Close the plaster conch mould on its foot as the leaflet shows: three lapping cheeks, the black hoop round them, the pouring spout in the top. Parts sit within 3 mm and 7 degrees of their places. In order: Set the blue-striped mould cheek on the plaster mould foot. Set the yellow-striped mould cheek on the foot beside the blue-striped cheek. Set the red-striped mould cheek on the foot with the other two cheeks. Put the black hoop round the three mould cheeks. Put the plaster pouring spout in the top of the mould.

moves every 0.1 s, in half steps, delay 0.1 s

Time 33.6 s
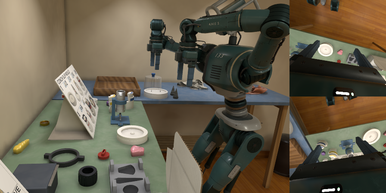C516 R512545566500600501518501402110e523513636 L541545485500600501519501402110e600483441

hold
R500506500 L500506500
R500518500e500518500 L500518500e500518500
R500536500e500536500 L500536500e500536500
R500548500e500546500 L500548500e500546500
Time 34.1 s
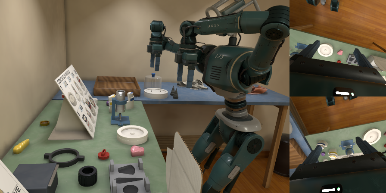C516 R512548566500600501518501402110e523515636 L541548485500600501519501402110e600485440

R500552500e499548502 L500554500e498546499
R500550500e499548502 L500550500e498546499
R500544500e500544500 L500544500e500544500
R500534500e501538498 L500534500e502540501
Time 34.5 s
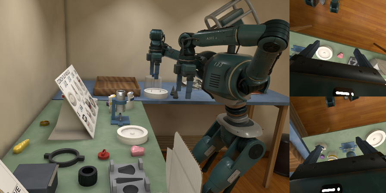C516 R512560566500600501518501402110e523527636 L541560485500600501519501402110e600497440

R500518500e501526498 L500518500e504530501
hold
hold
hold
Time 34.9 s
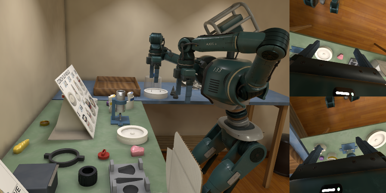C516 R512562566500600501518500402110e523531636 L541562485500600501519501402110e600501441

hold
R500502500
L501500498
L501500492
L499498483499500502500
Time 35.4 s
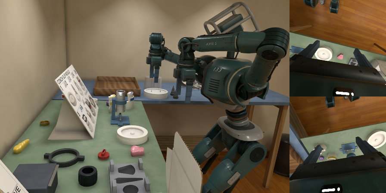C516 R512562566500600501518501402110e523530636 L541562485500600501519501402110e600501440

L500494473501502504500e524506491
L502492461500502506500e533508488
L503492451502502507500e539514483
L506494443502504507500e543522478
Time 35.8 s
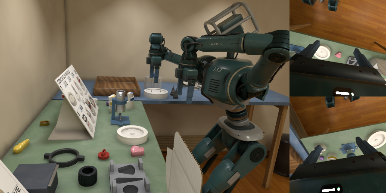C516 R512562566500600501518501402110e523530636 L541561478497600501517502402110e605502438

L508496435502506507500e547526477
L513500433502508507500e549532478
L516504432504510508500e552542475
L517512434506512508500e550552474
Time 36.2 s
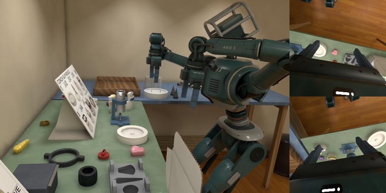C516 R512562566500600501518501402110e523530636 L543561465491600504512505401110e615508433

L518520437508516507500e547560473
L519528443508522507500e540568475
L515536452508526507500e535574476
L512544464510530508500e524580478
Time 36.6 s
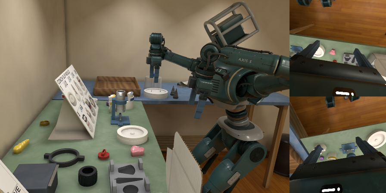C516 R512562566500600501518501402110e523530636 L547566452487598512498512401110e625521427

L503552478510536508500
L496556492510542508500e493584483
L487558508508548509500e478586484
L478556522507554511500e466586489
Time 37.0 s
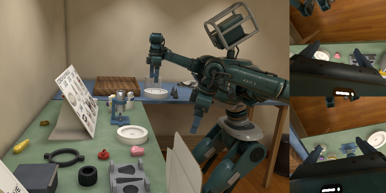C516 R512562566500600501518501402110e523530636 L547578449486596526464519409110e626544422

Re500500500 L470552534505558510500e449578494
L464548545503562511500e437570499
L458540558500566513500e425560503
L459534562496566511500e420544508
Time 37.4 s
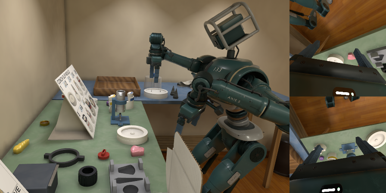C516 R512562566500600501518501402110e523530636 L540588457491594533430517431110e618556422

L456524564492566512500e417528511
L459518562489566513500e417520515
L461512561487566513500e419508518
L466508560486564510500e420496520
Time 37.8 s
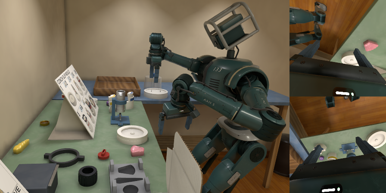C516 R512562566500600501518501402110e523530636 L531592471498595530404507472110e600563424

L468502555484558510500e426488522
L473498546482554509500e434482523
L474496540480550508500e440478523
L478496535481544506500e446476523
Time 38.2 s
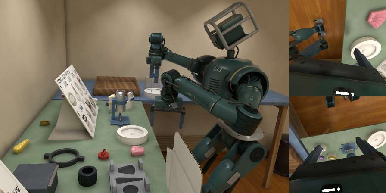C516 R512562566500600501518501402110e523530636 L525593482502598517401500515110e584561429

L481494527483538507500e455476521
L485494520485532506500e467480517
L489494515488524505500e474484515
L492496512491518503500e479482512
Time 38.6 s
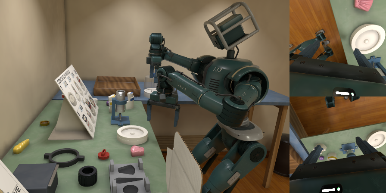C516 R512562566500600501518501402110e523530636 L521591488501600504409499541110e574556433

L495498509493512502500
L497498503
hold
L500500500
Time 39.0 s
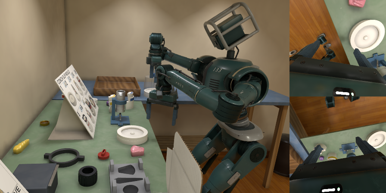C516 R512562566500600501518501402110e523531636 L520591489500600500412500547110e571554435

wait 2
R494504506500510500460e507486511
R484510516500524500460e514478521
R474516527500542500460e521472532
R467522538500556500460e520486536
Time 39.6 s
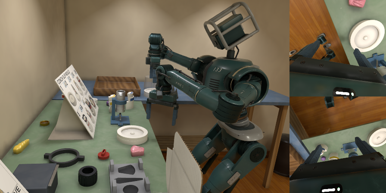C516 R511563568500600501510501400101e524528638 L520591489500600500412500547110e571554435

R460526544500566500468e515502537
R457528547500570500500e512514535
R457528547500572500500e512512533
R457530547500572500500
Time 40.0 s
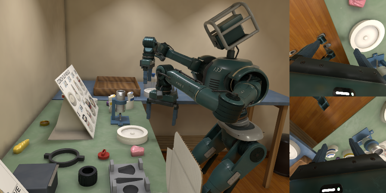C516 R502569578500600501458501409061e528528647 L520591489500600500412500547110e571554435

R457530547499572502500
R455528548499572502500
R457528549500572500500
R457528547500572500500
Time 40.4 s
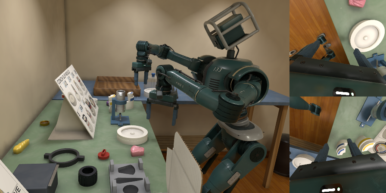C516 R494575587500600500421500438060e530531651 L520591489500600500412500547110e571554435

R457530547500572500500
R457528547500570500500e506508513
R459526543500566500500e507504511
R462522538500560500500
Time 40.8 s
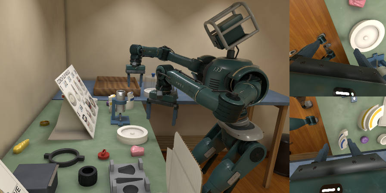C516 R484582598500600500400500493060e532534655 L520591489500600500412500547110e571554435

R474518529500544500500
R483512520500528500500
R492506510499514502500
R497502503
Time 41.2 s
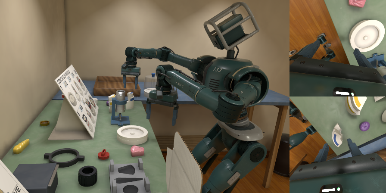C516 R479585604501600500402501522060e532535656 L520591489500600500412500547110e571554435

hold
hold
R503516499
R505532497503498499500
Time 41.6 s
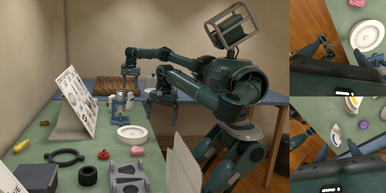C516 R479585604500600500403500523060e532535656 L520591489500600500412500547110e571554435

R505542497
R503542497500498500500
R502538501
R500530500
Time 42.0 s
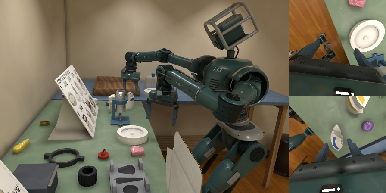C516 R480593604500600501402500522060e532538657 L520591489500600500412500547110e571554435

R500518500
hold
hold
R500500500500500500460
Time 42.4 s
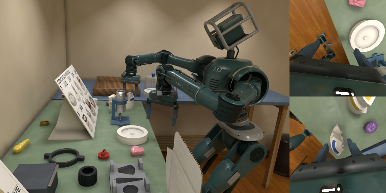C516 R480597604500600500402500521060e532540657 L520591489500600500412500547110e571554435

R500500500500500500460
R500500500500500500460
R500500500500500500460
R500500500500500500460
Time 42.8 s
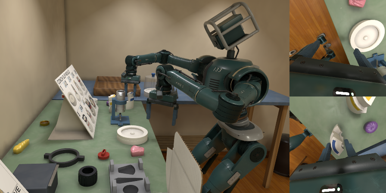C516 R480597604500600500402500521038e532540657 L520591489500600500412500547110e571554435

R500500500500500500466
hold
hold
R498496499
R498480499
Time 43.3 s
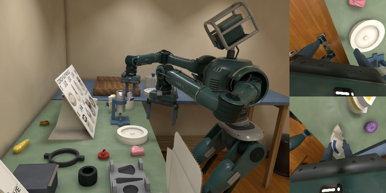C516 R480597604501600501402500521030e532540657 L520591489500600500412500547110e571554435

R500458500
R500434500
R502418501
R501428498500498500500e502468492
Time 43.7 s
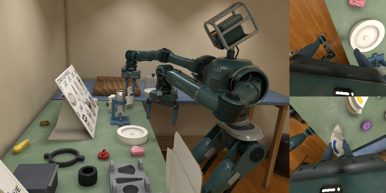C516 R479587604500600500402500522030e532537657 L520591489500600500412500547110e571554435

R501450498e502476494
R500476500e503488499
hold
R500498500
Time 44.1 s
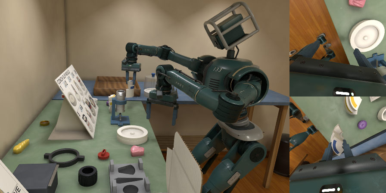C516 R479578604500600500402500521030e532532656 L520591489500600500412500547110e571554435

hold
R502496501
R503484503500494500500
R508466509500484500500
R513442513500472500500
R517424518499464502500
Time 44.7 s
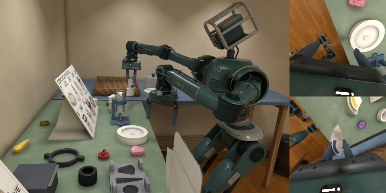C516 R480575605500600500401500516030e533531656 L520591489500600500412500547110e571554435

R519416521499460502500
R519420519500460500500
R515440513500470500500e513470500
R510462509500480500500e515468501
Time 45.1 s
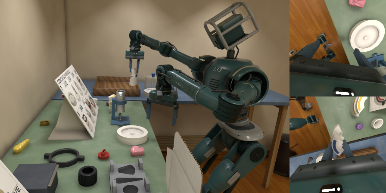C516 R484559608500600500401500488030e536526657 L520591489500600500412500547110e571554435

R504480506
hold
hold
hold
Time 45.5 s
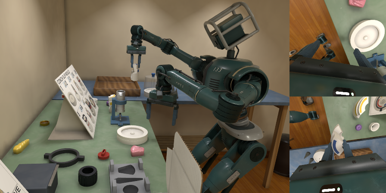C516 R485553610500600500402500479030e538522658 L520591489500600500412500547110e571554435

hold
B507503503
B518508509
B531515516
B542520522
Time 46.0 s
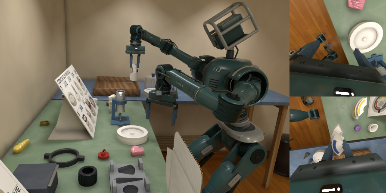C516 R482553607499600499402499478030e534522655 L518590487499600500411500546110e569554433

B550524526
B555526529
B556527530
B554526528
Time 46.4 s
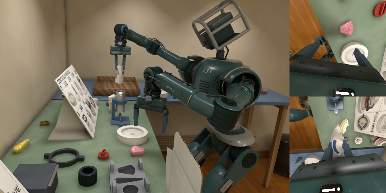C516 R461553583500600500404500471030e509522635 L506591466500600500408500539110e561554416

B550524526
B542520522
B532515517
B520509510
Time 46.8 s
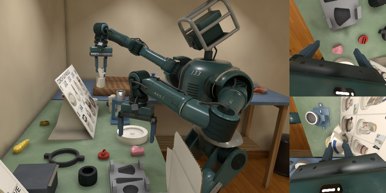C516 R440554556500600500407500463030e484522612 L494591443500600500405500532110e553554398

hold
hold
hold
hold
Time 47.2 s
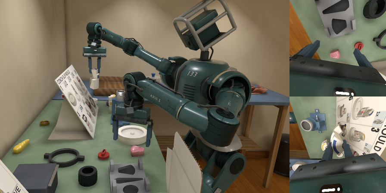C516 R435554550500600500408500462030e479522606 L491591437500600500405500530110e551554394

hold
hold
hold
R514498490500496500500 L485500501500512500460
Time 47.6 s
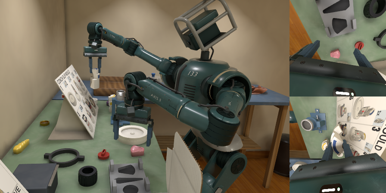C516 R436554550500600500408500462030e479522607 L492591438500600500405500530110e551554394

R529498476500488500500 L463502503500528500460
R552498458500480500500 L438504503500546500460
R569500444500474500500 L418508505499562502460
R580500434500470500500 L406514505499572502460
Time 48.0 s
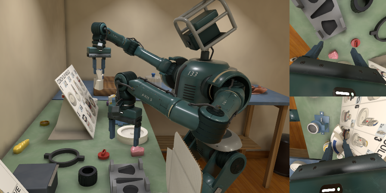C516 R443553544500600500412500452030e479522606 L482591438500600500415500553084e546554396

R584500430500470500500 L403520506499576502468
R584510430501474498500e492482466 L403526506499578502500
R583524432501474498500 L408532506497578503500
R580536434500470500500 L414534506499574504500
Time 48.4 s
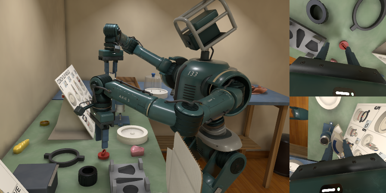C516 R461555529500600500424500435030e477519601 L462596440501600501456500590048e531555407

R577546437500466500500 L422536506499568502500
R575552438501464498500 L440530504499552502500
R573556437501464498500e483504442 L460520502499534502500
R572560439498466499500e484506438 L481510500499518502500
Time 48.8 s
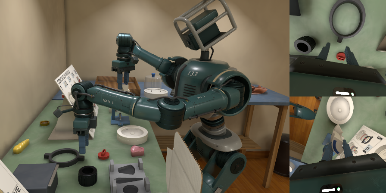C516 R477565515500600501442501418030e473519591 L448603441501600500498500600048e520555419

R569562443498468499500e485512436
R558562451500472500500e486516439
R544562462500478500500e488520448
R526552477e490520467
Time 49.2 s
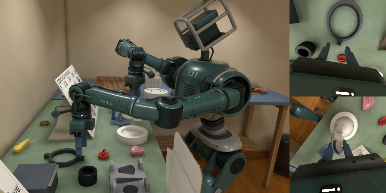C516 R490579504500600501462500408030e470522577 L446604441500600500504500600048e519556421

R511538491e495516484
R503520499e497508495
R500506500500498500500
hold
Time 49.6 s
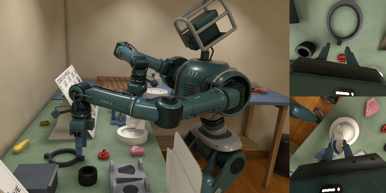C516 R493586502500600500465500406030e469525572 L446603441500600500503500600048e519556421

hold
R496508501
R494518500
R494522500
